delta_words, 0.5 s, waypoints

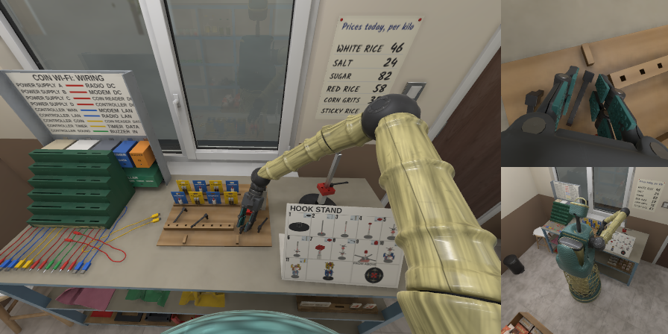R -26 730 483, -31 83 -46, -83 0 55, 30. Base. Camera 772, 0 63 78, 100 0 0

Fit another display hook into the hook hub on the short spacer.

R down 6 tipaway 0 close 30 B500500500
